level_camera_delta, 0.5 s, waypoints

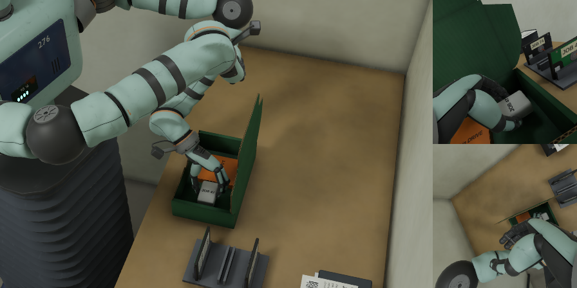R 41 798 944, 9 25 96, 23 94 -26, 30, tips 12 18 104, 17 61 105, 3 60 105. L -14 1166 877, 4 92 -38, -96 14 24, 35, tips 14 -14 105, 18 -62 106, 4 -62 105. Base. Camera 1211, 0 75 66, 100 0 0

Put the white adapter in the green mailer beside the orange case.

R500500500500500500501t500500500i500500500m500500500 L500525500500500500485t500490498i500506499m500504499 B500500500
